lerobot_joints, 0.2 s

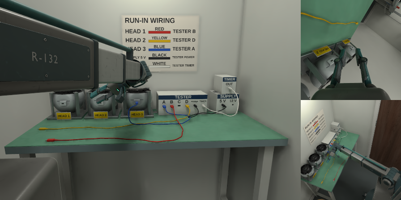R joints 18 83 140 140 60 -92 -45, 792 -38 134, 19 85 -49, -50 51 70, 27. Torso joints 591. Base. Camera -69 -225 313, 97 -5 -22, -5 -100 -1
{"j1.pos": 18.3, "j2.pos": 83.4, "j3.pos": 140.1, "j4.pos": 140.1, "j5.pos": 60.2, "j6.pos": -91.6, "j7.pos": -45.5, "grip.pos": 28, "t1.pos": 590.7, "forward.pos": 0.0, "left.pos": 0.0, "turn_left.pos": 0.0}

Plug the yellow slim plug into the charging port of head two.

{"j1.pos": 14.7, "j2.pos": 83.7, "j3.pos": 138.4, "j4.pos": 138.4, "j5.pos": 55.6, "j6.pos": -91.0, "j7.pos": -54.7, "grip.pos": 28, "t1.pos": 590.7, "forward.pos": 0.1, "left.pos": 0.0, "turn_left.pos": 0.0}
